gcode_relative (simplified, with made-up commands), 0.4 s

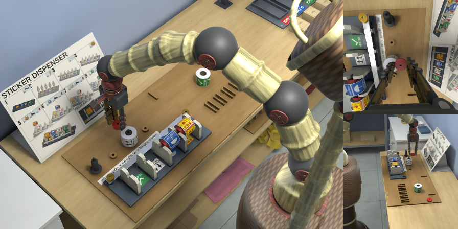R 687 113 123, 2 0 -100, 100 -10 1, 37. Base. Camera -102 821 1492, 38 -49 -79, -80 -60 -1

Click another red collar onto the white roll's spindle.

G91 G1 X-30.9 Y-9.7 Z-2.3 A0.0 B0.0 C0.0 S28.8
